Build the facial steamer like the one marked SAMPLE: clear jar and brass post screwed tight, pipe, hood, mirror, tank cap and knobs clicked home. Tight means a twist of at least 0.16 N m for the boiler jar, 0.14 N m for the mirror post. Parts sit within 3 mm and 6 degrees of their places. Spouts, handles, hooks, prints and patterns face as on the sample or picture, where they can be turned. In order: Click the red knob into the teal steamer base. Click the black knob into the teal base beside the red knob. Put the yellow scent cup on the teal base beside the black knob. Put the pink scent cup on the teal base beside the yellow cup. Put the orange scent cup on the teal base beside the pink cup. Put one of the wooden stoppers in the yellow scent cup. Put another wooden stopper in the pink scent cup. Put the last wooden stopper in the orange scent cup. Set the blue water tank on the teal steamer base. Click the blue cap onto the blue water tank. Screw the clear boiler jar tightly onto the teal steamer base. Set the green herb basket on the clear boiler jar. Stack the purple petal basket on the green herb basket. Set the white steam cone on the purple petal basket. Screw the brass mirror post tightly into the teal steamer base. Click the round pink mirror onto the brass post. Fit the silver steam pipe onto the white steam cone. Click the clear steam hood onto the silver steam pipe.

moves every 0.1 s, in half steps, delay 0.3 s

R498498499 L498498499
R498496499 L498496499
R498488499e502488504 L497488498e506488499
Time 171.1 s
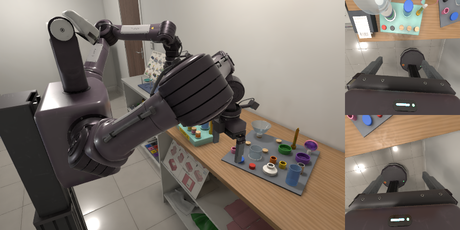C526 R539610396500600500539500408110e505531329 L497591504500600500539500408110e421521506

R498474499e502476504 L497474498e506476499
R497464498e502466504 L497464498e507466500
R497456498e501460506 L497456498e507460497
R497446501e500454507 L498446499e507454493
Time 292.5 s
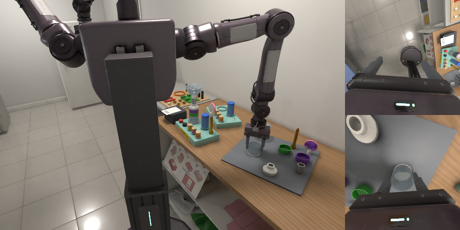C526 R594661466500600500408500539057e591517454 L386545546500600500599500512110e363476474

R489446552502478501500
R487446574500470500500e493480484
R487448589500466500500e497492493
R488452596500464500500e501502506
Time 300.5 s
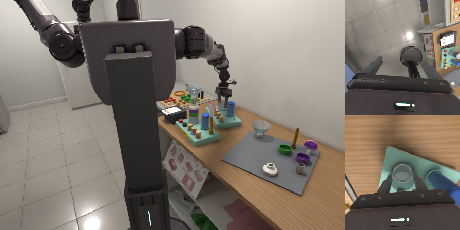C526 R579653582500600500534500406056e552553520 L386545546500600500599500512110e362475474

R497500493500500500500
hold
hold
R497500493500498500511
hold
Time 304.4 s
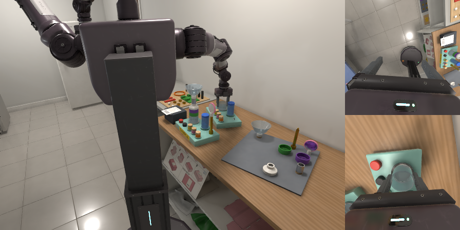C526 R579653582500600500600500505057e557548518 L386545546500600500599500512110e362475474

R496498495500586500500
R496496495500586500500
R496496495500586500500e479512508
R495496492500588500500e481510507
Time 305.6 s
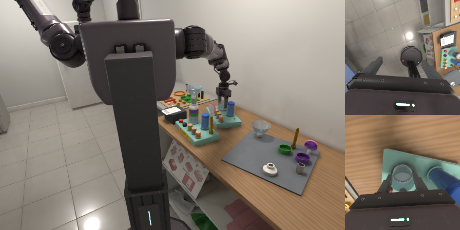C526 R579653582500600500539500408056e552553519 L386545546500600500599500512110e362476474

hold
R495496492500502500515
hold
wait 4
R497494493
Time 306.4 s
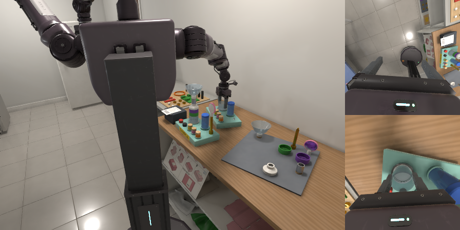C526 R579653582500600500539500408065e552553520 L386545546500600500599500512110e362476474

R497480493
R497462493
R498448492
R497440489
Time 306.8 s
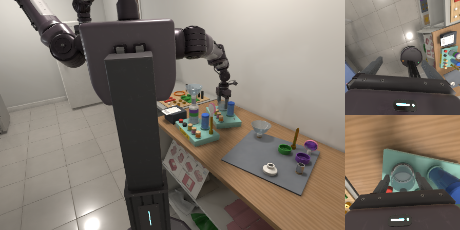C526 R579652583500600500539500408071e553552519 L386545546500600500599500512110e362476473

R501428484
R506418475500502500500
R518434448500504500500
R531460420500506500500
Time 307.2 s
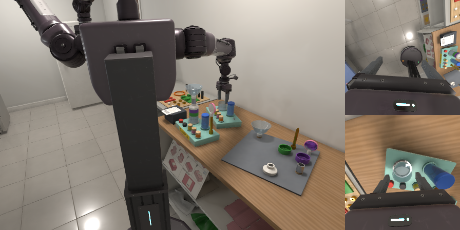C526 R579640581500600500539500408071e565545513 L386545546500600500599500512110e362476473

R541486403500506500500
R543500397500506500500
R544506395500506500500
R542504399499506502500
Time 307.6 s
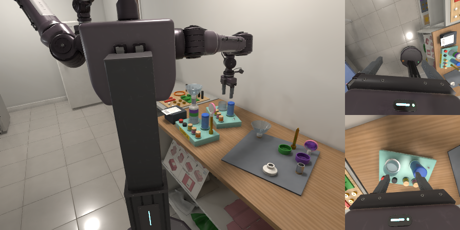C526 R586630567500600500535500406071e581539496 L386545546500600500599500512110e362476473

R542506399499506502500
R542508399500506500500
R543510397500506500500
R543510397500506500500
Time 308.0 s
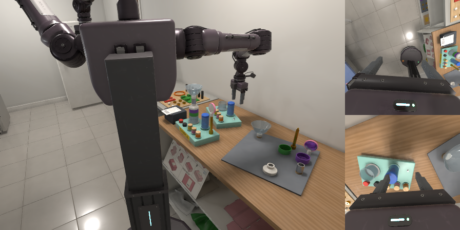C526 R596632544500600500531500405071e589534476 L386545546500600500599500512110e362476474

R543512397500506500500
R544512398500506500500e501476442
R544514398500508500500e498480442
R542514399500508500500e495476447
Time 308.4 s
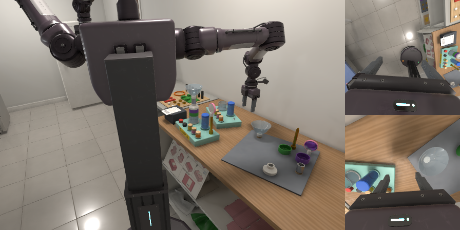C526 R606634522500600500526500403071e592526460 L386545545500600500599500512110e362476474

R542512399500506500500e493478454
R544512398500506500500
R544512398500506500500
R544514398500506500500
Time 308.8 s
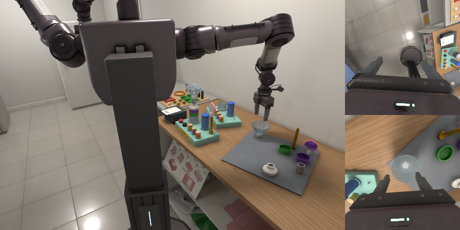C526 R616638500500600500521500402071e591521447 L386545546500600500599500512110e362476474

R541526403500506500500
R536540412500506500500
R529556431500504500500
R523562448500504500500
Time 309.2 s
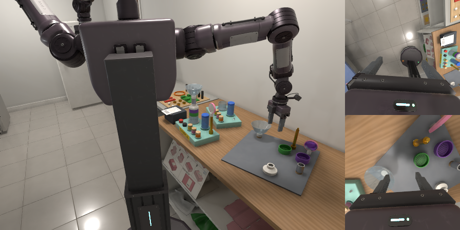C526 R626642478500600500516500401071e589518441 L386545545500600500599500512110e362475474

R515548465
R506528478
R502510489
R499500494
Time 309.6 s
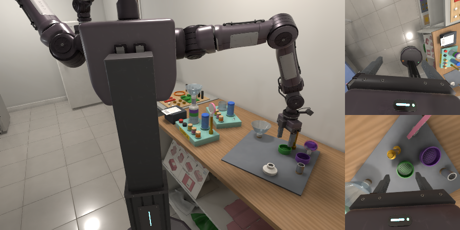C526 R631655466499600500514500401071e591523445 L386545546500600500599500512110e362475474

hold
hold
hold
hold
